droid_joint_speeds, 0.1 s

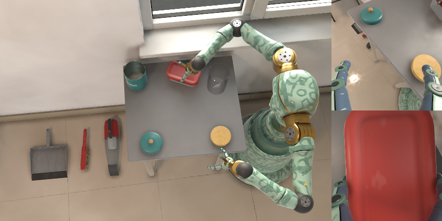R joints 87 56 -91 98 59 -71 163, 490 -260 59, 38 -16 -91, -42 -91 -1, 83, tips 0 -49 96, 0 58 91. L joints 31 84 -21 128 88 -47 89, 398 211 178, 56 -50 -66, -66 -75 0, 83, tips 0 50 96, 0 -49 97. Torso joints 271. Camera 588 570 1839, 0 -34 -94, -100 8 -3

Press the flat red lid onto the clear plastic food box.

[-0.04, -0.01, -0.01, -0.02, -0.03, 0.04, 0.01, 0.02, 0.000, 0.000, 0.000, 0.000, 0.000, 0.000, 0.01, -0.01, 0.00, -0.01, 0.00, -0.01, 0.00, 0.00, 0.000, 0.000, 0.000, 0.000, 0.000, 0.000, 0.000]
